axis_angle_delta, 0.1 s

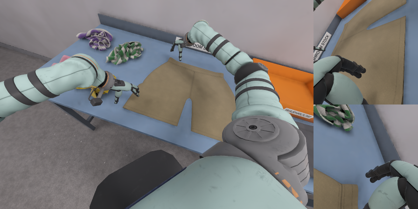R 631 -469 879, 0 0 -100, 100 -1 0, 81, tips 13 -10 103, 18 89 104, 3 90 105. L 441 -80 879, 0 0 -100, 0 100 0, 81, tips 13 10 103, 18 -89 104, 3 -90 105. Base. Head -29 49. Camera 169 -39 1276, 41 -31 -86, -47 -88 10

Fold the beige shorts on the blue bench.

right position: 0.2 0.0 -0.4; rotation: 0.22 0.94 0.26 0.1; thumb: 0.0 0.5 0.1; index: 0.0 -0.5 0.1; middle: 0.0 -0.6 0.0
left position: 0.2 0.0 -0.4; rotation: 0.10 0.97 -0.20 0.1; thumb: 0.0 -0.5 0.1; index: 0.0 0.5 0.1; middle: 0.0 0.6 0.0
